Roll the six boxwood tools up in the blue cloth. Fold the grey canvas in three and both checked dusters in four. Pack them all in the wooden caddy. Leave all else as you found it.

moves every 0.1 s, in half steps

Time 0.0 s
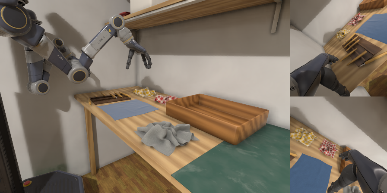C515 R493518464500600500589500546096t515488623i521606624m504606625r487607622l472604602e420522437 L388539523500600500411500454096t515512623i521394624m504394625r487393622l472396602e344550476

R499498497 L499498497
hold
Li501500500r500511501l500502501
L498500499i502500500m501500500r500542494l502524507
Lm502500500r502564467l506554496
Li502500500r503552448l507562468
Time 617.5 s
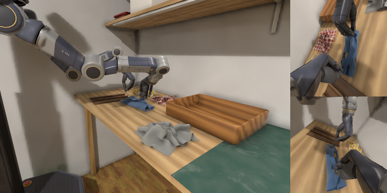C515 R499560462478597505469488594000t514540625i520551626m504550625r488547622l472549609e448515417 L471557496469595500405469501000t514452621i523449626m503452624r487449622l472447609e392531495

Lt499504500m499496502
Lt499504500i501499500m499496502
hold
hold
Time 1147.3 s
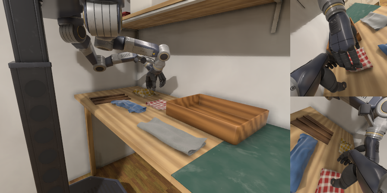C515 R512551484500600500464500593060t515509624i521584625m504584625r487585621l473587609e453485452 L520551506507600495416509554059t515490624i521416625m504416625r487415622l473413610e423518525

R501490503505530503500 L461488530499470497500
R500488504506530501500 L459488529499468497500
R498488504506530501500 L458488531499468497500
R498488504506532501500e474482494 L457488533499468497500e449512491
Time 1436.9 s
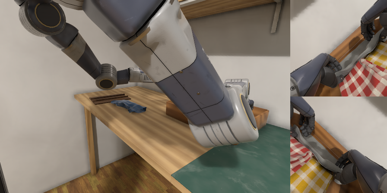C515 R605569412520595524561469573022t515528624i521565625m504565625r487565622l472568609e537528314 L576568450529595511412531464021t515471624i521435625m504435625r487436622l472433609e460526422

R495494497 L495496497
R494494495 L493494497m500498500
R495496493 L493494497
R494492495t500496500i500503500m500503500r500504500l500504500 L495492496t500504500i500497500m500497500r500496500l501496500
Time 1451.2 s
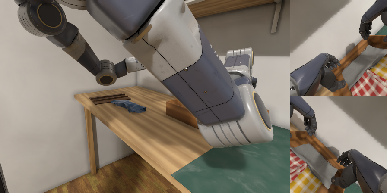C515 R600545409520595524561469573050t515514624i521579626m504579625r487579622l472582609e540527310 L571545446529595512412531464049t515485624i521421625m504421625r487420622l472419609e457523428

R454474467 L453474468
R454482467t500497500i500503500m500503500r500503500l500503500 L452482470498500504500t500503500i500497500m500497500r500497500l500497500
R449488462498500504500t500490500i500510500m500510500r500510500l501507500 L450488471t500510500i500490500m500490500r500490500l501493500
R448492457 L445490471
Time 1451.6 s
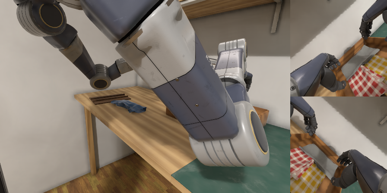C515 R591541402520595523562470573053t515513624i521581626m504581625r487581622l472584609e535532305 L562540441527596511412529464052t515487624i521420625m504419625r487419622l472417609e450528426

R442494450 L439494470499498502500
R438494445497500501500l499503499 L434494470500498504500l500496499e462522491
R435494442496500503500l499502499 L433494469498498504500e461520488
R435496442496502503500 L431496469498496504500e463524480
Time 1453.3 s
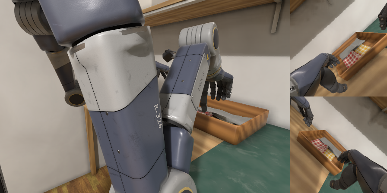C515 R556538371516597518565476572070t515504624i521589626m504589625r487590622l473588610e507548291 L526538424522597511413524457069t515496624i521411625m504411625r487410622l473408608e430543412

hold
L500500500
hold
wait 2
Lt500502500i499497500m500505499r500501500
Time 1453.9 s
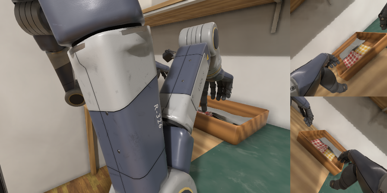C515 R556538371516597518565476572070t515504624i521589626m504589625r487590622l473588610e507548291 L526538424522597511413524457070t515496624i521411625m504411625r487410622l473408608e430542412

Lt500507500i497491500m500522491r500516496l501508502
Lt500512500i495487500m501537473r501541480l503532499
Lt500514499i495487499m502538459r503547456l507552478
Lm503523460r503530452l505542457
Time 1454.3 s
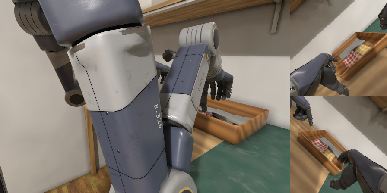C515 R556538371516597518565476572070t515504624i521589626m504589625r487590622l473588610e507548291 L526538424522597511413524457070t515510624i516397625m506453592r489457590l478453598e430542412

Lr502510469l503520457
Lm500501491l500502474
Lm500500497r500500498
Li500499500r500500498l501500497
Lt500498501i499502501r500500496l500499497
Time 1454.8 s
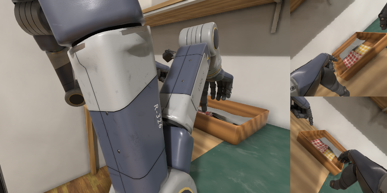C515 R556538371516597518565476572070t515504624i521589626m504589625r487590622l473588610e507548291 L526538424522597511413524457071t515512623i516395624m506456575r490460570l479462563e430542412

L494500504t500487501i499515501
L487502509499498502500t500484501i499511502
L481504517498496504500t500487501i500511499
L476506522497494505500i500511488
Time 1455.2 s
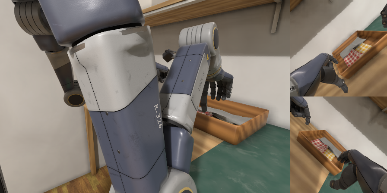C515 R556538371516597518565476572070t515504624i521589626m504589625r487590622l473588610e507548291 L524539427520597510413523456051t515498626i515407625m506456575r490460566l478461560e429543412

L473508524497494505500i500511487e486500502
L469508527497494505500t500501497i501510484
L468508529497494505500t501497494i501503493
L468508529497494505500t500492487i501503495
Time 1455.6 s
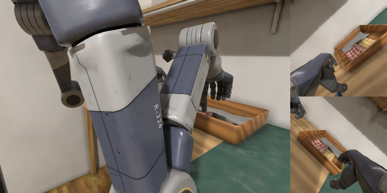C515 R556538371516597518565476572070t515504624i521589626m504589625r487590622l473588610e507548291 L517541433516598509415518451041t515495624i516422609m506456575r490460566l478461560e425543411

L468508529497494505500t500489483i500501499
L469508527497494505500t500492493i500502499
L472508526497494505500t500498503i501505499m500500498r500499498l501500498
L475506524497494505500t500500499i500500499m500500499r500499500l501500500
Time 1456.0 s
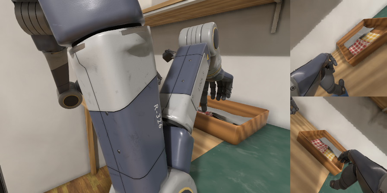C515 R556538371516597518565476572070t515504624i521589626m504589625r487590622l473588610e507548291 L511543439512599507416514447029t516484612i516424607m506456574r490460566l479461560e423544409

L480504519497496505500t500500498i500501500
L481504515498496504500t500496495i500502499m500500499r500500498l500500499
L487502509t500502499i500499500m500500501r500501500l499500500
L495500502t500499500i500501500m500500499r500500499l500500499
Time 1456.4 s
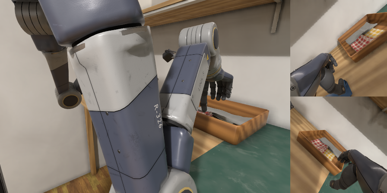C515 R556538371516597518565476572070t515504624i521589626m504589625r487590622l473588610e507548291 L507544443509599506418511444027t516483610i517426606m506456573r490460565l479461559e422544409

L498498499500500500500t500501497i499497501m500500501r500500501l500500501
Lm500500501
hold
Lt501501501i500498503m500500502
Lt502505509i500492511m499500513r500501504l500500501
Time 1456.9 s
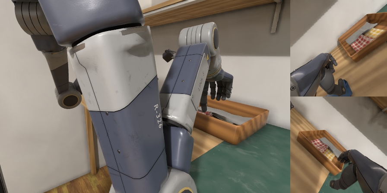C515 R556538371516597518565476572070t515504624i521589626m504589625r487590622l473588610e507548291 L507544443509599506418511444030t516484608i516422609m506457575r490460566l479461560e422544409

Lt502514515i501478515m498484536r499500526l502504514
Lt498523514i504478513m498453547r497469552l499488540
Lt497522507i505479504m499441536r496441550l494454546
Lt499514502i504493501m500453515r498441529l492433527
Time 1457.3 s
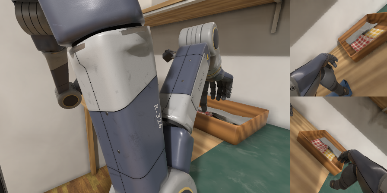C515 R556538371516597518565476572070t515504624i521589626m504589625r487590622l473588610e507548291 L507544443509599506418511444092t515508623i520395624m504408626r487421622l476436607e422544409

Lm500480502r500464505l492446503
Lt500502500m500492499r501486498l499476494
Li501500500r500491498l500493496
Li500499500
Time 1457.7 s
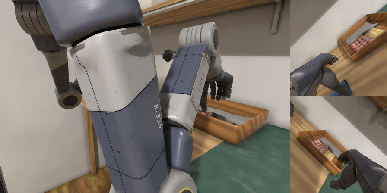C515 R556538371516597518565476572070t515504624i521589626m504589625r487590622l473588610e507548291 L507544443509599506418511444096t515512623i521395624m504395625r488397622l472398603e422544409

Ll500498499 B497504500
Lr500499500 B492511500
B485520500
B479528500
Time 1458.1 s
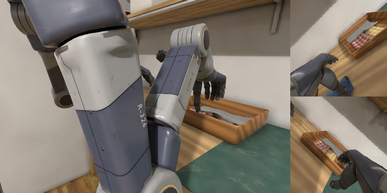C515 R550538372516597518565476572070t515504624i521589626m504589625r487590622l473588610e502548293 L500544445508599506417510444096t515512623i521394624m504394625r487393621l472395602e416544411

B473536499
B469542499
B465546499
L500500500 B463550500
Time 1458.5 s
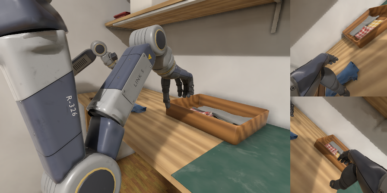C515 R526538379516597518565476572070t515504624i521589626m504589625r487590622l473588610e480548299 L477544452509599506417511445096t515512623i521394624m504394625r487393621l472396602e395544417

B461552500
B461553499
B461552499
B463550499
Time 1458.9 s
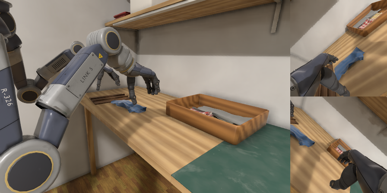C515 R502538387516597518565476572070t515504624i521589626m504589625r487590622l473588610e453548307 L453544459509599506417511445096t515512623i521394624m504394625r487393621l472396602e368544426

B466546499
R502500496 B470541500
B474534500
B479527500
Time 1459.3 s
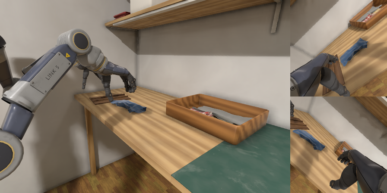C515 R478538394517597518565476572070t515504624i521589626m504589625r487590622l473588610e431548314 L429544467509599506417511445096t515512623i521394624m504394625r487393621l472396602e346544433

B485520500
B492512500
hold
hold
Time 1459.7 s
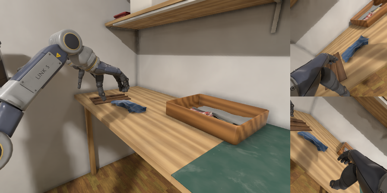C515 R473538396516597518565476572070t515504624i521589626m504589625r487590622l473588610e424548316 L424544469509599506417511445096t515512623i521394624m504394625r487393621l472396602e339544436

hold
hold
hold
hold
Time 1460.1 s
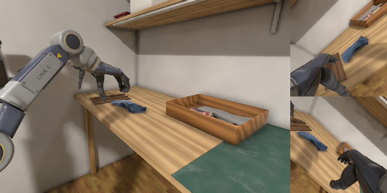C515 R474538396516597518565476572070t515504624i521589626m504589625r487590622l473588610e424548316 L425544468509599506417511445096t515512623i521394624m504394625r487393621l472396602e340544435

hold
hold
hold
hold
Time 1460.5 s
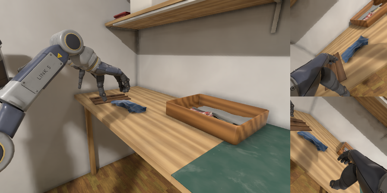C515 R474538396516597518565476572070t515504624i521589626m504589625r487590622l473588610e424548316 L425544468509599506417511445096t515512623i521394624m504394625r487393621l472396602e339544435

L524504501500498500500t500496501i500505501m500505500r500505500l500503502
L553508501499496502500
L572512502499494502500t500496501i500505501m500505500r500505500l500503502
L581516502499492502500t500493501i500503501m500500501
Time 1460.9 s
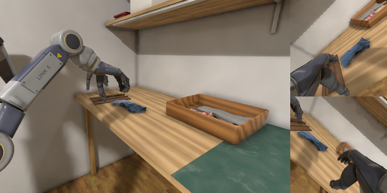C515 R474538396516597518565476572070t515504624i521589626m504589625r487590622l473588610e424548316 L437547469507600505419509442093t515508624i521399625m504399625r487399621l472399604e345541442

L586516502499490502500t500499500i500501500m500501500
L588516503500490500500
L583518503498492499500
L575520501497494501500t499500500r500501500l500502501e557468521
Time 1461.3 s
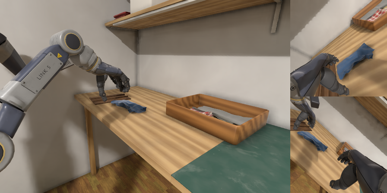C515 R474538396516597518565476572070t515504624i521589626m504589625r487590622l473588610e424548316 L456551470505600504423507437092t515507624i521400625m504400625r487399621l472399604e359534448

L568520502499494502500i500501500m500501500
L562520501499494502500t500499500r500501500
L559522502497494501500t500499500
L557524501497494501500m500501500
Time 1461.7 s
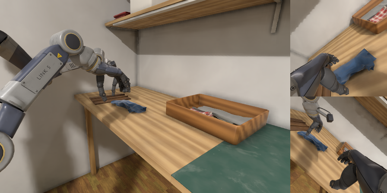C515 R474538396516597518565476572070t515504624i521589626m504589625r487590622l473588610e424548316 L468555470503600503425504434090t515505624i521401625m504400625r487400621l472401605e372528450

L551524500497494501500
L544526501497494501500
L531526500499496502500
L521526499499498502500
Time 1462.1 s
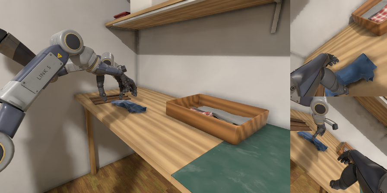C515 R474538396516597518565476572070t515504624i521589626m504589625r487590622l473588610e424548316 L479562470500600501428501431089t515505624i521401625m504401625r487400621l472401605e381523448

L509528500
L500528500
L496530500
L498530499
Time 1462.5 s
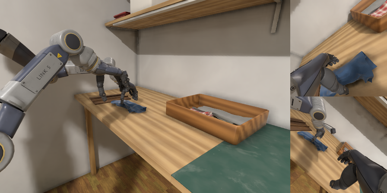C515 R474538396516597518565476572070t515504624i521589626m504589625r487590622l473588610e424548316 L480569471500600501428501430089t515505624i521401625m504401625r487400621l472401605e382524447

L498528499
L498522499
L498516499
L498512499
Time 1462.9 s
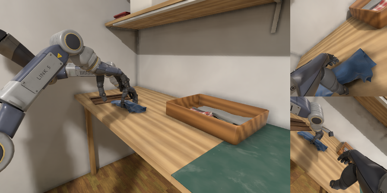C515 R474538396516597518565476572070t515504624i521589626m504589625r487590622l473588610e424548316 L480573471500600501428501431089t515505624i521401625m504401625r487400621l472401605e381525446

L498510499
L498508499
L498504499
hold
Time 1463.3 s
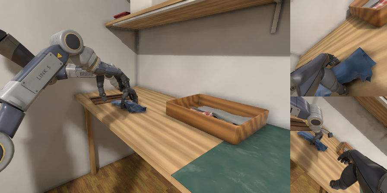C515 R474538396516597518565476572070t515504624i521589626m504589625r487590622l473588610e424548316 L480575471500600501428501430089t515505624i521401625m504401625r487400621l472401605e381526445

hold
Lt500499500i500501500r500503500l500501501
Lt500495501i500503501m500502500
L498500499t500498500i500502500m500503500
Lt500496500i500502500m500501500
Lt500493501i500504500m500502500l500499500
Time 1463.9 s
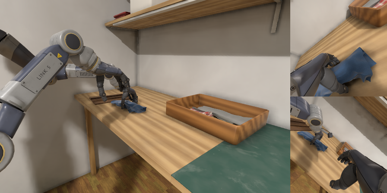C515 R474538396516597518565476572070t515504624i521589626m504589625r487590622l473588610e424548316 L480575471500600501428501430083t515502625i521404626m504403625r487403621l472404606e381526445

Lt500501500i501500500m500501500
Lt500500499i500502500m500503500r500503500l500502501
Lt500498500m500501500
Lt500492500i500504500m500502500
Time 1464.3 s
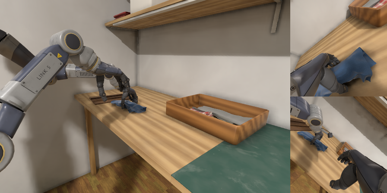C515 R474538396516597518565476572070t515504624i521589626m504589625r487590622l473588610e424548316 L480575471500600501428501430079t515499625i521407626m504405625r487405621l472405607e381526445

Lt500488500i500506500m500503500
Lt500499500i500502500m500504500r500503500l500502501
Lt500499500i500501500r500508500l500506502
Lt500503500i500501500m500504500r500504500l500503501
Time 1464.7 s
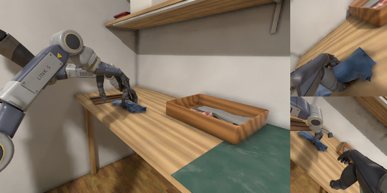C515 R474538396516597518565476572070t515504624i521589626m504589625r487590622l473588610e424548316 L480575471500600501428501430068t515493625i521411626m504408625r488407621l472406608e381526445

Lt500498500i500501500m499500500r500505500l501505501
Lt500493500i500503500m500501500
Lt501488499i500505500m500501500r500503500
Li500505500m500502500
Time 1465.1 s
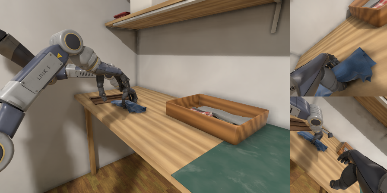C515 R474538396516597518565476572070t515504624i521589626m504589625r487590622l473588610e424548316 L480575471500600501428501430065t515491625i521412626m504410625r488413621l473412609e381526445

L498500499501500498500t501490499i500506500m500504500r500504500l500503500
Lt500492499i500507500m500506500r500506500l500505500
Lr500506500l500505500
Lt500495500m500504500r500505500l500504500
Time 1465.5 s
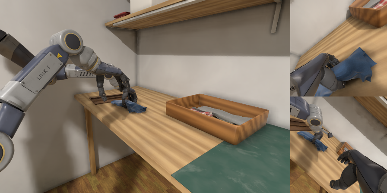C515 R474538396516597518565476572070t515504624i521589626m504589625r487590622l473588610e424548316 L480575471501600501428501430053t516484624i521416626m504415625r487417621l473417609e381526445

Lt500492499i500507499m500504499r500505500
Lr500505500
Lt500489499i500507500l500501500
Lt500489499i500507500m500503500r500505500l500502500
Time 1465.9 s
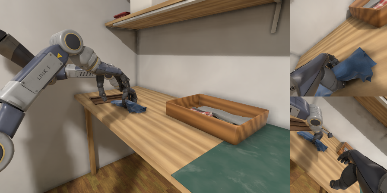C515 R474538396516597518565476572070t515504624i521589626m504589625r487590622l473588610e424548316 L480575471501600501428502430051t516484624i521418625m504418625r487419622l473420609e381526445

hold
Lm500503500
Lt500488498m500503500r500502500l500501500
Li500507499
hold
